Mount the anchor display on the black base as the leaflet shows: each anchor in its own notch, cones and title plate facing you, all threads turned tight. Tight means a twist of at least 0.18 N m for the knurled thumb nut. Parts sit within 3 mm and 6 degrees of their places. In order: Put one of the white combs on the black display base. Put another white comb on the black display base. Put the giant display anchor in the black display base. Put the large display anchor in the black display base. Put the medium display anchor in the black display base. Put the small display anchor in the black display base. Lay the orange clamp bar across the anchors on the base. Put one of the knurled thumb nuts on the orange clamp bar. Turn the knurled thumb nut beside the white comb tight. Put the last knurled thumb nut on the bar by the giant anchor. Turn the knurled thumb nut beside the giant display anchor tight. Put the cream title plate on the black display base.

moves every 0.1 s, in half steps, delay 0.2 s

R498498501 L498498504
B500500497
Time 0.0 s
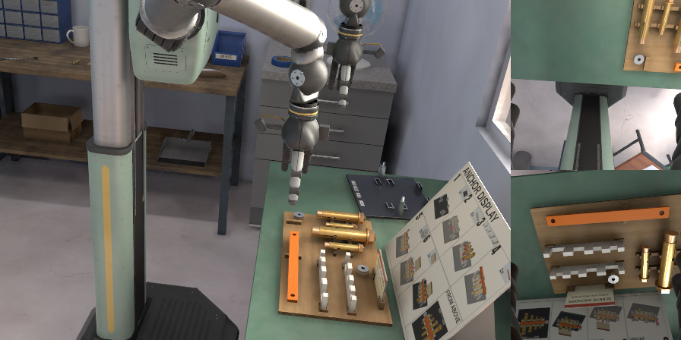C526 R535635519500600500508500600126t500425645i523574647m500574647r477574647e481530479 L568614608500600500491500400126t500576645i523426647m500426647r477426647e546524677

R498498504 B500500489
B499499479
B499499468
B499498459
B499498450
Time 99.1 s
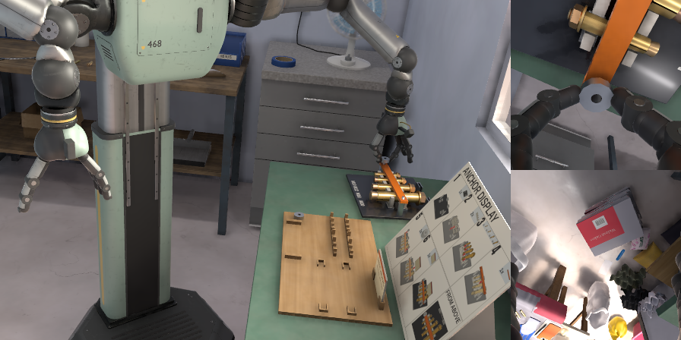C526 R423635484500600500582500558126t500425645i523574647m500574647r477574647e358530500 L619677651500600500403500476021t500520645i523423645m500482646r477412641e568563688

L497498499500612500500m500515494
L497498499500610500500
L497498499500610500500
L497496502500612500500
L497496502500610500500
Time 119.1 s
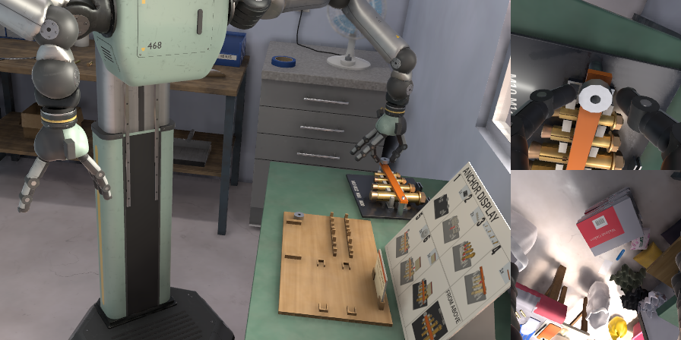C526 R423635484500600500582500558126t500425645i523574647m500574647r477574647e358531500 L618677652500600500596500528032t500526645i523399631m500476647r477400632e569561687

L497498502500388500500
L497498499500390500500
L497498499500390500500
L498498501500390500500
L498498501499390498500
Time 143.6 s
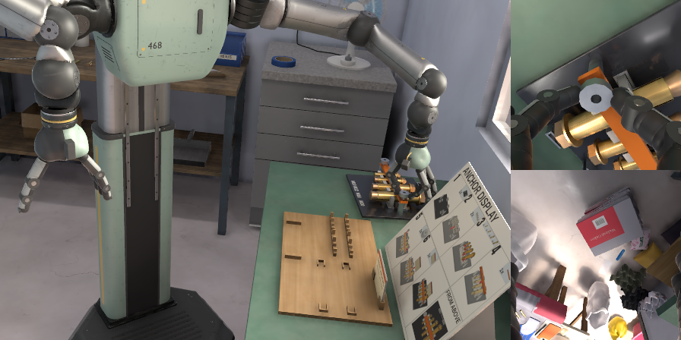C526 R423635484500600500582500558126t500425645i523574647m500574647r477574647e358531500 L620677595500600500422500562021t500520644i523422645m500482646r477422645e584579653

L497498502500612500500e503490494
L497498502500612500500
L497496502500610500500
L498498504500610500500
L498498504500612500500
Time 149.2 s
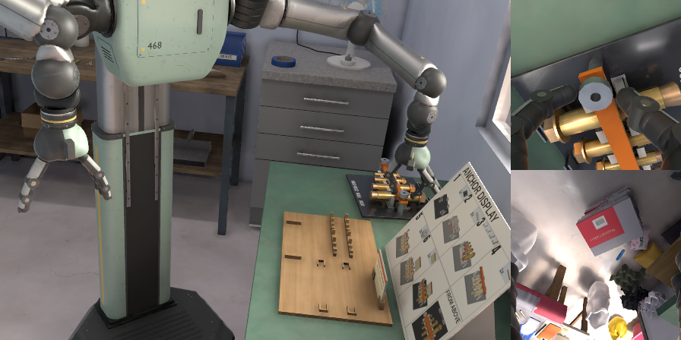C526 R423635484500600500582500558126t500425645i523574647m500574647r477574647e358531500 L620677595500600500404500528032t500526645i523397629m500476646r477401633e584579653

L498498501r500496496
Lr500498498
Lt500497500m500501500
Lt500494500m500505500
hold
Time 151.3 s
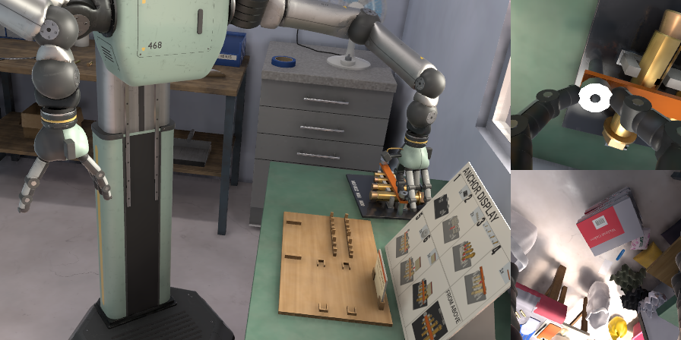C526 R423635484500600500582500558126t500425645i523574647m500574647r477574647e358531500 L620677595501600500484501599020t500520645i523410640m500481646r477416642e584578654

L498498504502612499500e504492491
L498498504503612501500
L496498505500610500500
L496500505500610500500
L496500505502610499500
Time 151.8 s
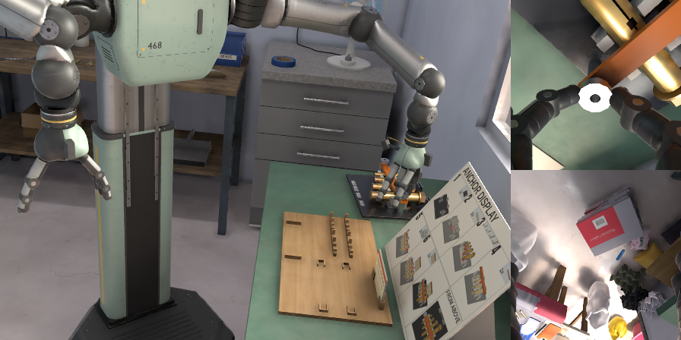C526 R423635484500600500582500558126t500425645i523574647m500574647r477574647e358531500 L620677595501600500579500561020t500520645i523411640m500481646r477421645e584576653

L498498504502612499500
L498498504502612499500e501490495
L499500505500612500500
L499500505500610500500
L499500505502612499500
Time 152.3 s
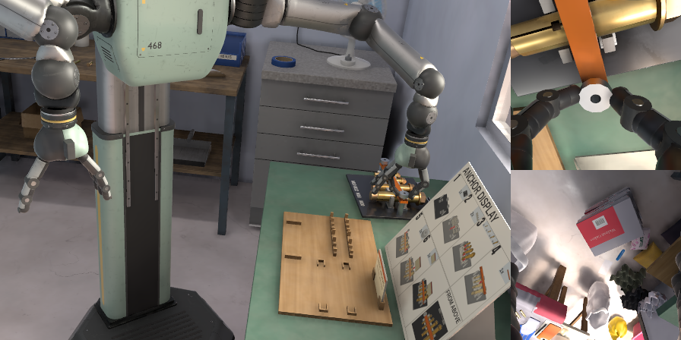C526 R423635484500600500582500558126t500425645i523574647m500574647r477574647e358531500 L620677595501600500592499461020t500520645i523411640m500481646r477421645e584575653

L499500505502612499500
L499498505500610500500
L499500505500610500500
L498500504502610499500e502492492
L499500503502610499500
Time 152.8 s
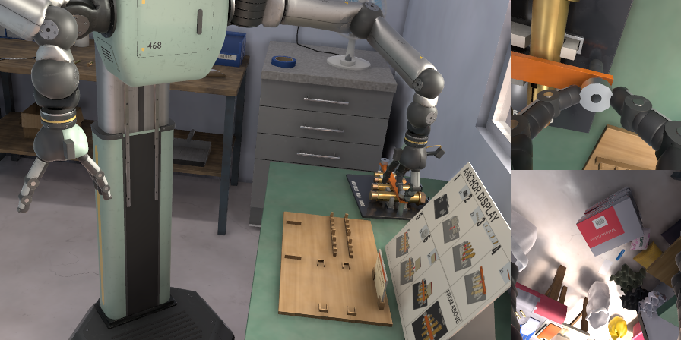C526 R423635484500600500582500558126t500425645i523574647m500574647r477574647e358531500 L620677595500600500511499401020t500520645i523411640m500482646r477421645e585573652

L499500503500604500500
L499500503500564500500
L499498503500522500500
hold
L499500503500500500500
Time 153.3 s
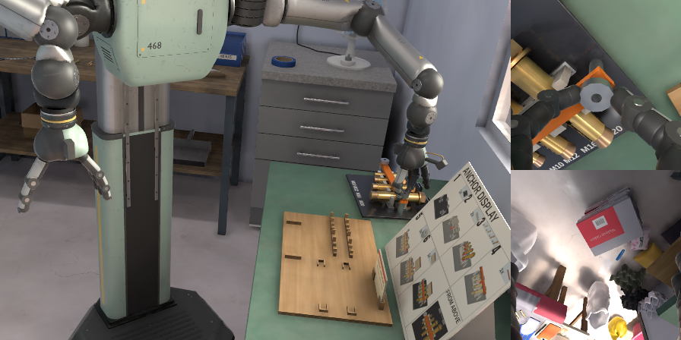C526 R423635484500600500582500558126t500425645i523574647m500574647r477574647e358531500 L620677595501600500428500430020t500520645i523411640m500482646r477421645e585572652

hold
Lt500492497m500511496
Lt500497499m500504499
Lt500501500m500499500
hold
L498498501500492500500t500501500m500499500
L498496501500452500500m500499500
L498496501499412498500t500503500m500497500
L498496501499394498500t500504500m500496500e500502500
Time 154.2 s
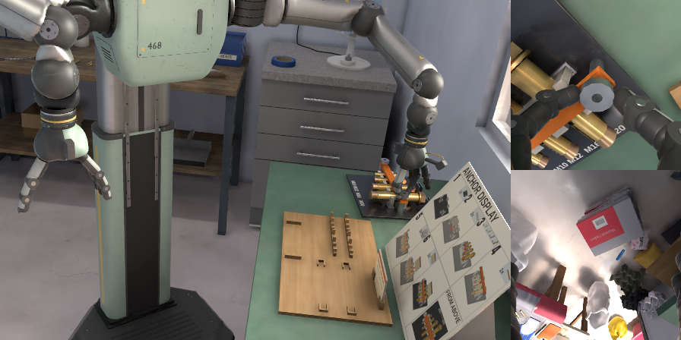C526 R423635484500600500582500558126t500425645i523574647m500574647r477574647e358531500 L620677595500600500429500429024t500522645i523411640m500480646r477421645e585572652

L498496501500390500500m500497500
L498496501498388501500m500499500
L498498501500390500500i500494496r500489494
L498498501500390500500i500493495m500499500r500484490
L497498499500390500500r500483489
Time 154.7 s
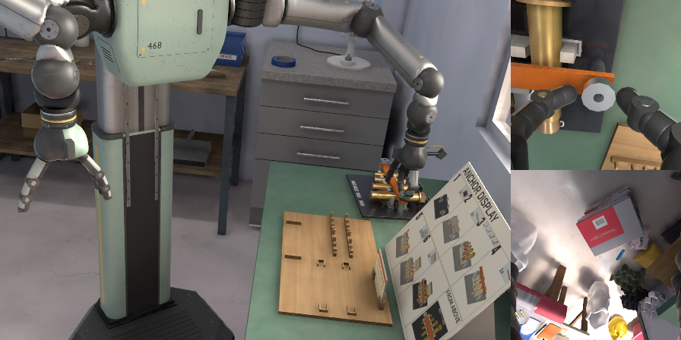C526 R423635484500600500582500558126t500425645i523574647m500574647r477574647e358531500 L620677595501600500518500402032t500526645i523411640m500477646r477421645e585573653

L498498501500388500500i500494495r500488492e499502498
L498498501500390500500i500495496r500492493
L500498500500388500500r500495496
L498500501500390500500i500496497r500496496
L498498501499390498500i500496496r500496496
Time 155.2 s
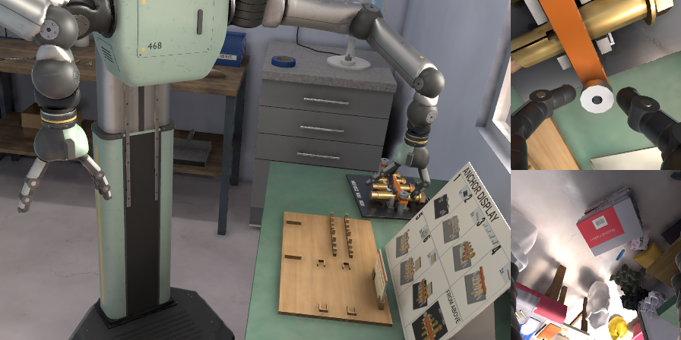C526 R423635484500600500582500558126t500425645i523574647m500574647r477574647e358531500 L620677595500600500595500467033t500527645i523404635m500476646r477401632e584574653

L498496501499388498500i500496496r500497497
L498498501500388500500r500496496
L498498501500390500500r500496496e500500496
L498498501500390500500
L498498501498390501500
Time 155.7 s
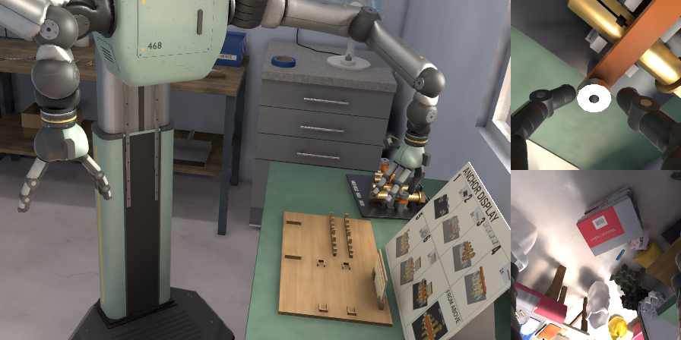C526 R423635484500600500582500558126t500425645i523574647m500574647r477574647e358531500 L620677595501600500574499567033t500527645i523402633m500476646r477401632e584577654

L497500502498388501500
L498498501500390500500
L498496501500388500500
L498498501500390500500
L498498501500388500500
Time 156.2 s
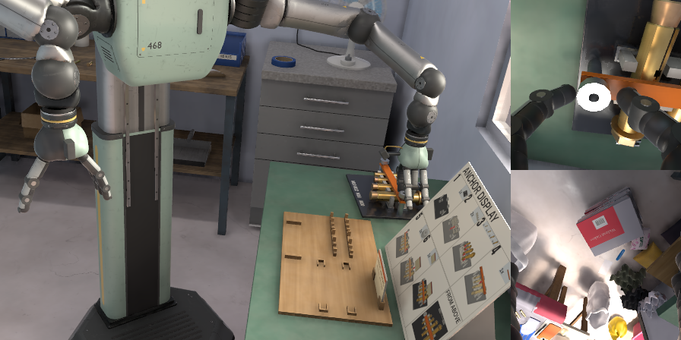C526 R423635484500600500582500558126t500425645i523574647m500574647r477574647e358531500 L620677595500600500478500598033t500527645i523402633m500476646r477401632e584578654

L497498499499390498500e501502497
L497500502499390498500
L498500501500398500500
L499502503500438500500
L498500501500480500500
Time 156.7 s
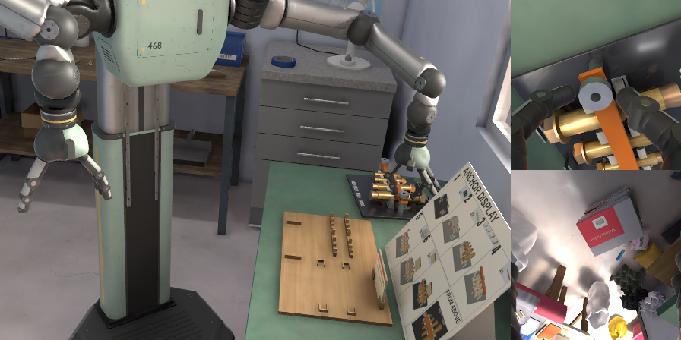C526 R423635484500600500582500558126t500425645i523574647m500574647r477574647e358531500 L620677595501600500404501528033t500527645i523402633m500476646r477401632e583579654

hold
hold
Lt500497499m500501500r500496497
Lt500494499m500504500
Lt500494500
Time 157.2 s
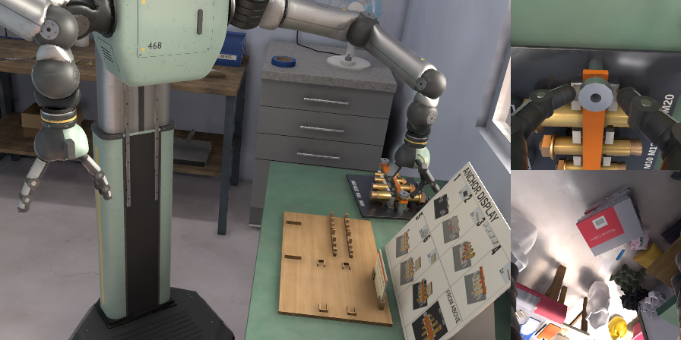C526 R423635484500600500582500558126t500425645i523574647m500574647r477574647e358531500 L620677595500600500400500501033t500526645i523402633m500476646r477401632e583580654

Lm500504500
Lt500496500m500504500
Lt500499500m500505500
Lt500497499m500503499
Lt500493498i500498498m500509497r500503503
L498498501t500489496i500502501m500515494r500506505
Lt500489496i500505504m500515494r500506505
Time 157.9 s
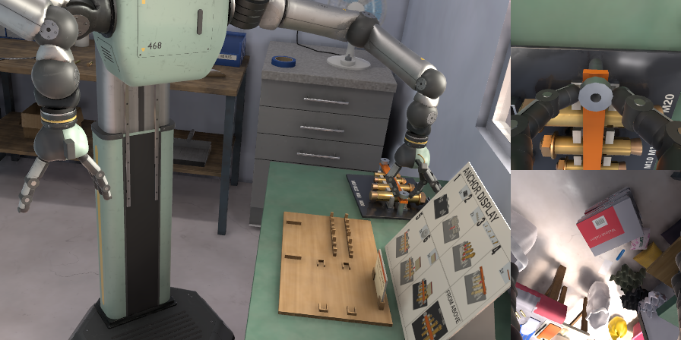C526 R423635484500600500582500558126t500425645i523574647m500574647r477574647e358531500 L620677595500600500400500501023t500521645i523402633m500480647r477397629e583580654

L498498501499506498500t500488496i500505504m500516494r500506505
L498496501500546500500t500489496i500503502r500506505
L498496501500590500500i500502502r500506505
L498498501500608500500i500502501r500506504
L498496501500610500500e503490494
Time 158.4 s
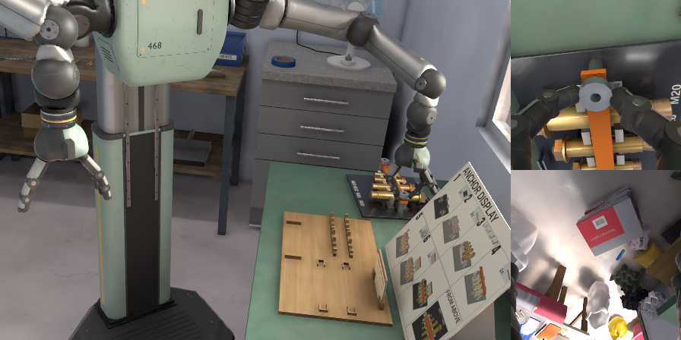C526 R423635484500600500582500558126t500425645i523574647m500574647r477574647e358531500 L620677595501600500403500525021t500520645i523409639m500481646r477406636e583580654

L498496501500610500500i500501501r500503502
L496496500500612500500r500504503
L496496500500612500500
L497498502500610500500r500502501
L497496502500610500500r500499499
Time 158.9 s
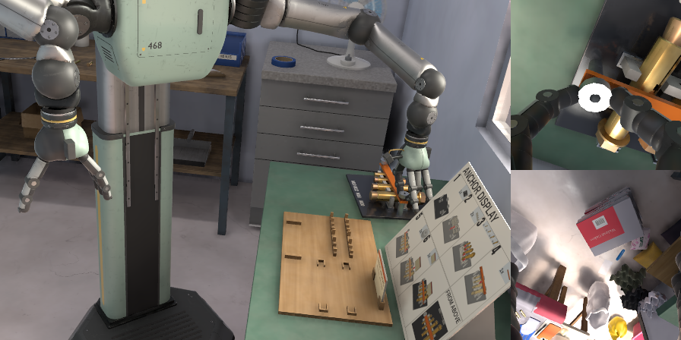C526 R424635484500600500582500558126t500425645i523574647m500574647r477574647e358531500 L620677595501600500475501597021t500519645i523413641m500481646r477412641e584578654

L495496503502612499500
L495498503502612499500e504488491
L495498503500612500500
L495496503500610500500
L496498505502610499500
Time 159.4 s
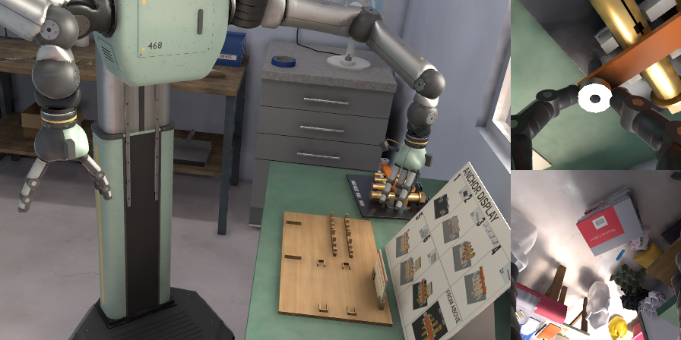C526 R423635484500600500582500558126t500425645i523574647m500574647r477574647e358531500 L620678595501600499579500561020t500519645i523412641m500481646r477416643e584576653

L496498505502610499500
L496498505502612499500
L496498505502612499500
L497498506500610500500
L499498505500610500500
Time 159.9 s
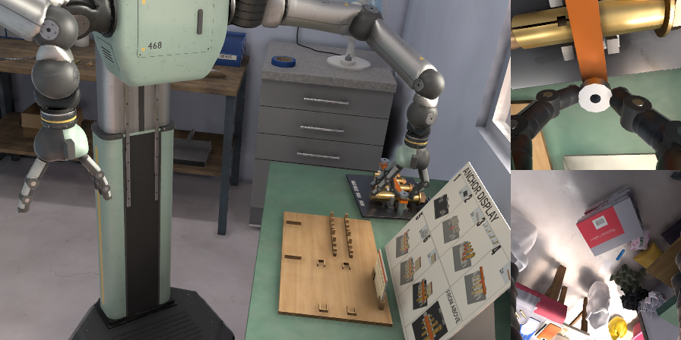C526 R423635484500600500582500558126t500425645i523574647m500574647r477574647e358531500 L620678595501600500592499461020t500520645i523412641m500481646r477416643e584575653

L499498505502610499500e502488492
L499498505502612499500
L500498504500612500500
L500498504500612500500
L500498504499610498500
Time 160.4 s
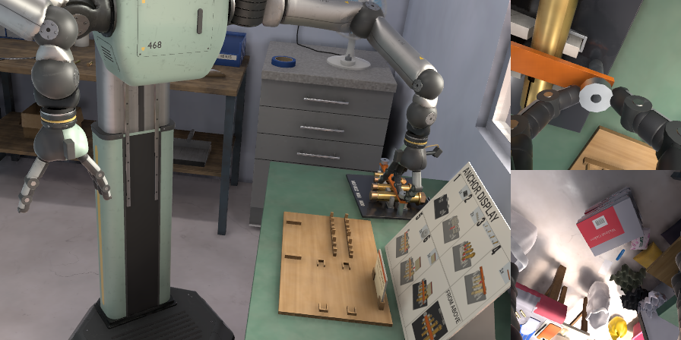C526 R423635484500600500582500558126t500425645i523574647m500574647r477574647e358531500 L620678595500600500521500402020t500520645i523412641m500482646r477416643e585573652

L499498503499612498500
L499498503502604499500
L499498503500562500500
L499498503500520500500
hold
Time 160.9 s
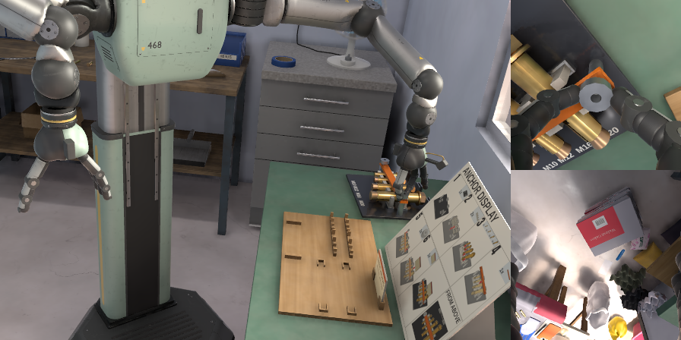C526 R423635484500600500582500558126t500425645i523574647m500574647r477574647e358531500 L620678595500600500430500429020t500520645i523412641m500482646r477416643e585572652

hold
Lt500494498i500499500m500508497r500497498
Lt500499500m500501500r500499500
Lt500501500m500499500
L498498501500492500500
L498496501500454500500t500501500i500502501m500499500
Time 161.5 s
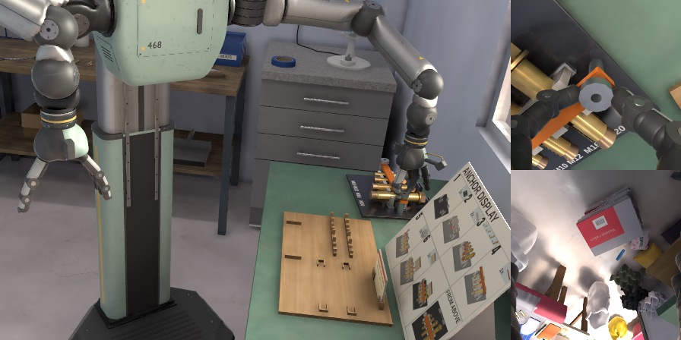C526 R423635484500600500582500558126t500425645i523574647m500574647r477574647e358531500 L620678595500600500428500431022t500521645i523413641m500481646r477416643e585572652

L498494501500412500500t500501500i500501501m500499500
L498496501500392500500t500504500i500497498m500496500r500497498e499500498
L500496500499388498500i500498499
L498498501500388500500t500503499i500498499m500498500r500498499
L497498502500390500500t500501500i500494496m500499500r500492495
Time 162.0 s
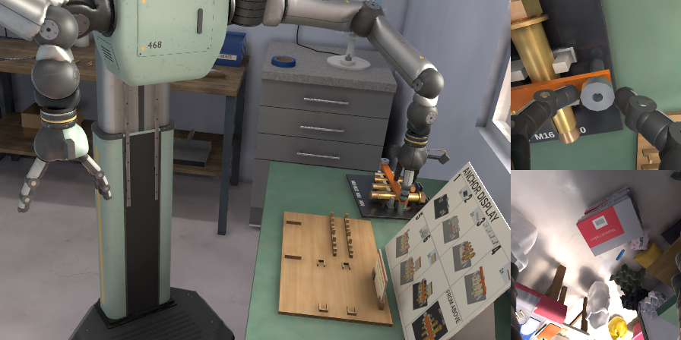C526 R423635484500600500582500558126t500425645i523574647m500574647r477574647e358531500 L620677595501600500486500401029t500524645i523411640m500478646r477415642e585572652

L498498501500390500500r500490493
L498498501500390500500i500490492r500490492
L498498501500390500500r500492494
L498498501500392500500i500493494r500493494
L498498501500388500500i500493494r500493494e501502495
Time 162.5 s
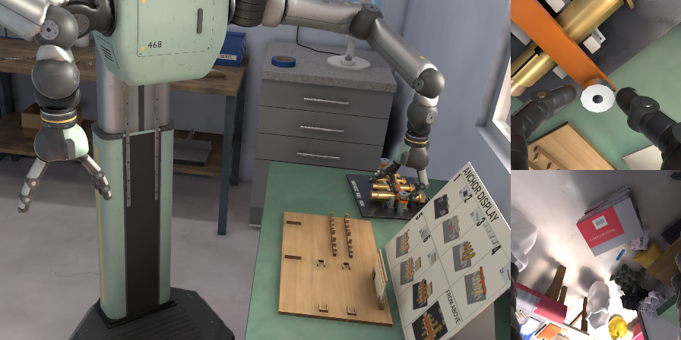C526 R423635484500600500582500558126t500425645i523574647m500574647r477574647e358531500 L620677595500600500580500439032t500526645i523406636m500476647r477405636e584574653

L498498501499388498500r500496497
L500498500499388498500i500494495r500496496
L498498501500390500500
L498498501500390500500r500498498
L498498501498390501500
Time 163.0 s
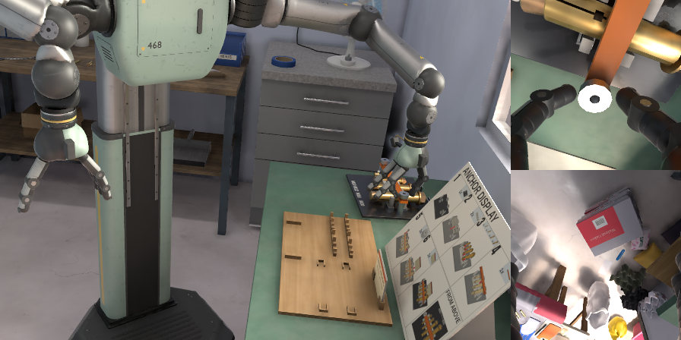C526 R423635484500600500582500558126t500425645i523574647m500574647r477574647e358531500 L620677595501600500592499540032t500526645i523400631m500476647r477399631e584576653

L498498501498390501500
L497498502500390500500e501504495
L498498501500390500500
L498498501500390500500
L498498501500388500500
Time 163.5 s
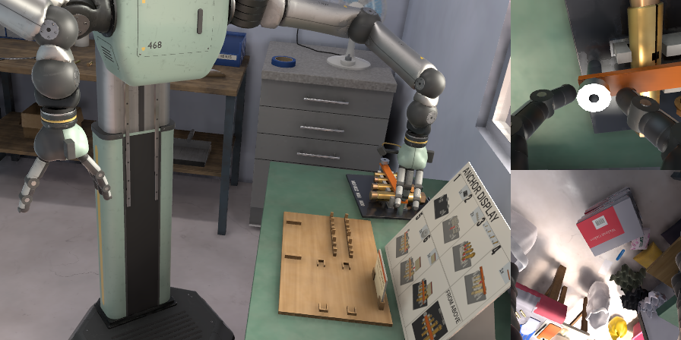C526 R423635484500600500582500558126t500425645i523574647m500574647r477574647e358531500 L620677595501600500510500600032t500526645i523397629m500476647r477397629e584577654

L498498501500390500500
L498498501500390500500
L498498501499390498500e501500497
L498500501499390498500
L498500501498398501500
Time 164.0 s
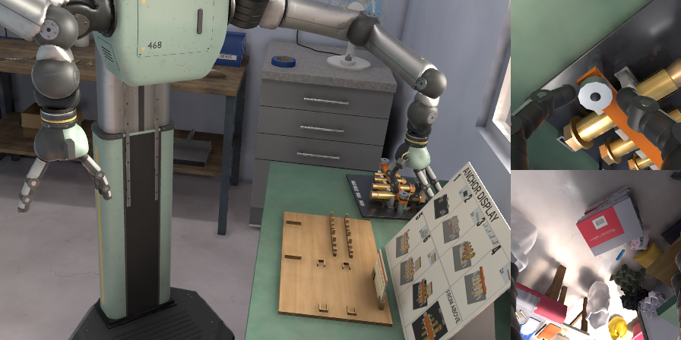C526 R423635484500600500582500558126t500425645i523574647m500574647r477574647e358531500 L620677595500600500418500557032t500526645i523397629m500476647r477397629e583579654

L497500502498436501500
L498498501500476500500
hold
hold
Lt500498500m500502500
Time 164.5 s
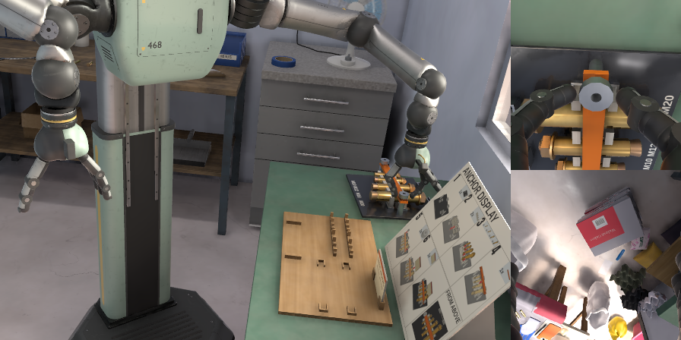C526 R423635484500600500582500558126t500425645i523574647m500574647r477574647e358531500 L620678595500600500400500500032t500526645i523397629m500476647r477397629e583580654

Lt500494500m500505500
hold
Lt500494500m500505500
Lt500494500m500505500
Lt500497499m500504499
Lt500494497i500502502m500510496r500504504
Lt500490495i500506505m500516493r500506505
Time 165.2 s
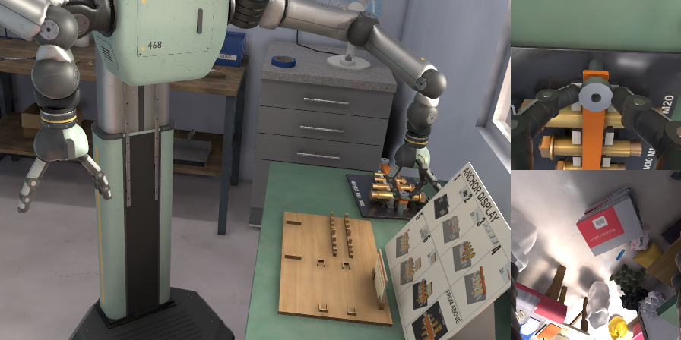C526 R423635484500600500582500558126t500425645i523574647m500574647r477574647e358531500 L620678595500600500400500500022t500521646i523397629m500480647r477397629e583580654

L498498501500508500500t500489496i500508507r500506505
L498498501500548500500t500488496i500507506m500516494r500506505
L498496501499590498500i500506505r500506505
L497496502499608498500i500506504r500507505
L497498502500610500500t500489496i500505503r500506504
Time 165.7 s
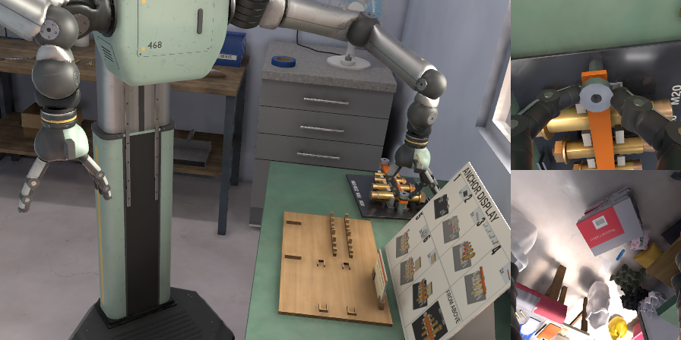C526 R423635484500600500582500558126t500425645i523574647m500574647r477574647e358531500 L620678595500600500403500525020t500520645i523405636m500482646r477404635e583580654

L498498501502612499500
L498496501502612499500i500505503r500505503e504490491
L497496502500612500500i500506504r500505503
L497498502500612500500
L497498502500612500500
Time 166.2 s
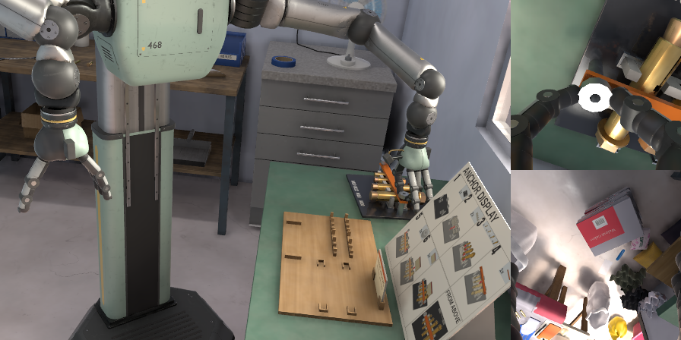C526 R423635484500600500582500558126t500425645i523574647m500574647r477574647e358531500 L620678595501600500474501597020t500519645i523413641m500481646r477412641e584578654

L497498502502612499500i500501500r500503501
L497498502502610499500
L497498502502612499500
L498498504501612502500i500502501r500504502e505490488
L496498505501612502500i500504502r500505502
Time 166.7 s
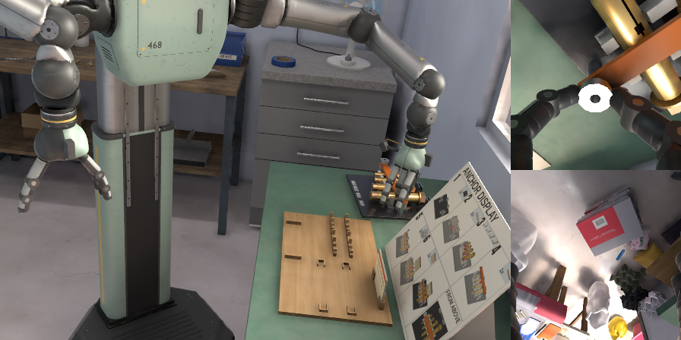C526 R423635484500600500582500558126t500425645i523574647m500574647r477574647e358531500 L620678595501600499572500570020t500519645i523417643m500481646r477418643e584577653

L498498504502610499500
L498498504501612497500
L498498504500610500500
L498498504500610500500
L499498505500610500500
